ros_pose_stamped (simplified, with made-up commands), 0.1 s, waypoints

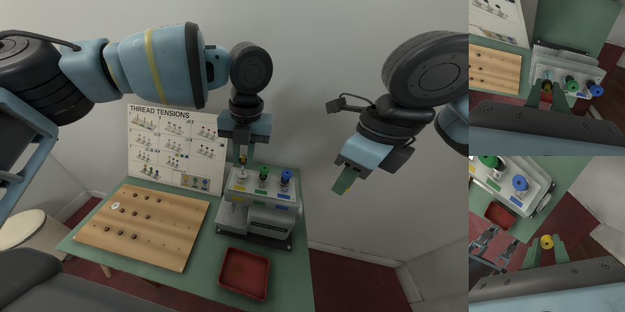R 449 -151 251, 0 -1 -100, 77 -63 0, 25. L 498 65 232, -1 0 -100, 0 -100 0, 21. Base. Head 13 41. Camera 204 19 504, 73 17 -66, 23 -97 0
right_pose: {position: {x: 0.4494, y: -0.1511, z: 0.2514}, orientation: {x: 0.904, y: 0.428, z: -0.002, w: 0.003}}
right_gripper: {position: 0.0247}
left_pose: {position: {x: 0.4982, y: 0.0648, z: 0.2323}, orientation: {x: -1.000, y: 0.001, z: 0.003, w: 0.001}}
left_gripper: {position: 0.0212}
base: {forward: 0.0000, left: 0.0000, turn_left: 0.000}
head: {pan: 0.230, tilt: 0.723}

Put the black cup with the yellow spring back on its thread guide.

right_pose: {position: {x: 0.4496, y: -0.1503, z: 0.2514}, orientation: {x: 0.904, y: 0.428, z: -0.002, w: 0.003}}
right_gripper: {position: 0.0185}
left_pose: {position: {x: 0.4982, y: 0.0649, z: 0.2253}, orientation: {x: -1.000, y: 0.005, z: 0.002, w: -0.002}}
left_gripper: {position: 0.0187}
base: {forward: -0.0001, left: 0.0001, turn_left: 0.000}
head: {pan: 0.228, tilt: 0.723}
